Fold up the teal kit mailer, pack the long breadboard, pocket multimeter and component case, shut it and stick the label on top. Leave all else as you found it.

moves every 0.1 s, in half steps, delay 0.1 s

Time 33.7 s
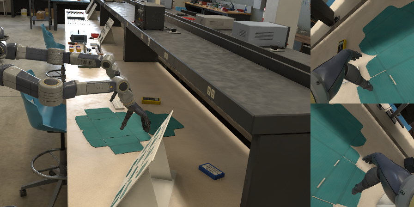C519 R486665629486599494589516542096t515488623i521606624m504606625r487607622l472604602e405609577 L463665724486599493411484458096t515512623i521394624m504394625r487393622l472396602e368610733

hold
hold
L494498501
L492496502
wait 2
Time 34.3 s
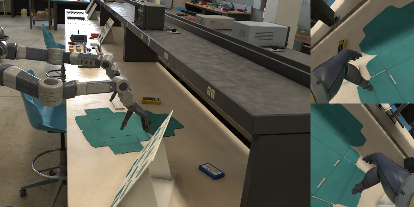C519 R486665629486599494589516542096t515488623i521606624m504606625r487607622l472604602e405609577 L462665724486599493411484458096t515512623i521394624m504394625r487393622l472396602e368610734

hold
R495532497 L498536496
R495566494500502500500 L499570494500502500500
R493572493 L498568496
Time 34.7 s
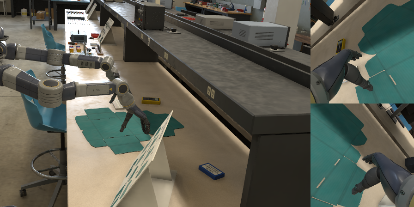C519 R486670628486599494589516542096t515488623i521606624m504606625r487607622l472604602e405611577 L462670723486599493411484458096t515512623i521394624m504394625r487393622l472396602e368611733

R493558495e497524508 L498546496
R492538497 L494534498
R493522500 L491528499
R491520499 L491520499
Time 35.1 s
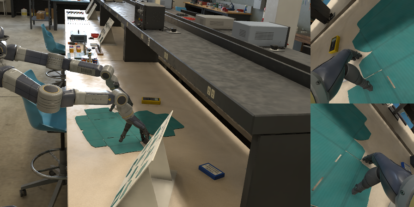C519 R486680627487599494590514541096t515488623i521606624m504607625r487607622l472604602e403616577 L462680723487599494410485459096t515512623i521394624m504394625r487393622l472396602e368617730

hold
hold
Rm501498502 Lm500502502
R496514499
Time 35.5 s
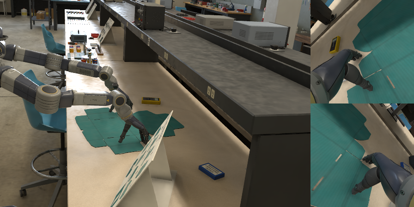C519 R485680627489599495590512541096t515488623i521606624m504607624r487607622l472604602e403617577 L462680723489599495410487459096t515512623i521394624m504393624r487393622l472396602e367617730

R493506493 L492506494
R490498486 L489500488
R480498484m500497502 L477498484498502506500e492496519
R464498482498502506500 L456498479e482500541
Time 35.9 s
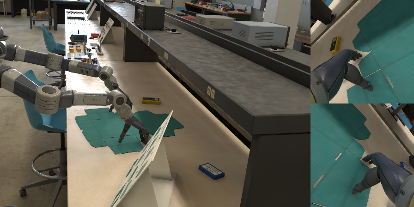C519 R485680626488599494590514542096t515488623i521606624m505609625r487607622l472604602e403617576 L462680721488599495410487458096t515512623i521394624m503391625r487393622l472396602e367617731

R441498479498504503500m499494502 L428498477497504505500m502504502e466510559
R427500479498504503500 L406498474498506503500m501504501e452518569
R414500480499506504500m499494501 L393500472498506503500m501505501e446520567
R405500479499506504500 L389502475498506503500e445520559
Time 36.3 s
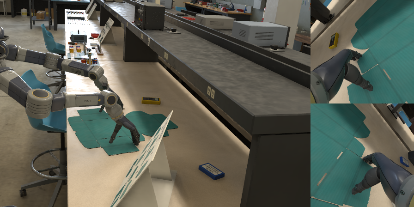C519 R473679622487599494591514539096t515488623i521606624m504607626r487607622l472604602e397618565 L446679716487599495409486462096t515512623i521394624m505394626r487393622l472396602e360619744

R398502476498506503500m500496500 L393502475498506503500e447520549
R391502476499506502500 L399500477498506503500m500502500e453516540
R391502476501504503500m500499500e440504446 L423500481m499501500e467510526
R398500476499504504500m500499500e441500452 L452502489501504503500
